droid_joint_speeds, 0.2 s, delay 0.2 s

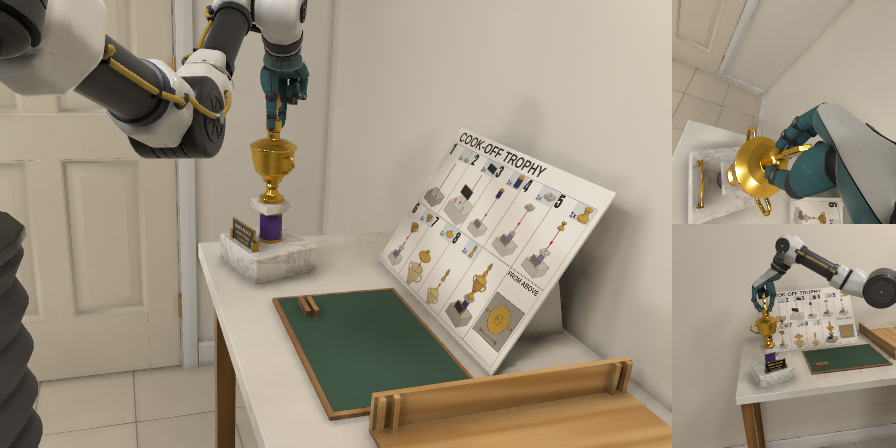R joints 57 12 64 11 -84 -6, 676 -330 277, 0 0 -100, 100 1 0, 20, tips 19 30 125, 20 67 126, 5 63 126, -10 42 62, -21 40 55. Torso joints 426. Base. Camera -458 -440 498, 94 -1 -34, 1 -100 6

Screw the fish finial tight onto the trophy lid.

[0.00, 0.00, 0.00, 0.00, 0.00, 0.00, 0.76, 0.005, -0.065, 0.015, 0.000, 0.045, 0.007, -0.019, 0.033, 0.008, 0.000, 0.000, 0.000, 0.000, 0.000, 0.000, 0.000, 0.000, 0.000, 0.00]
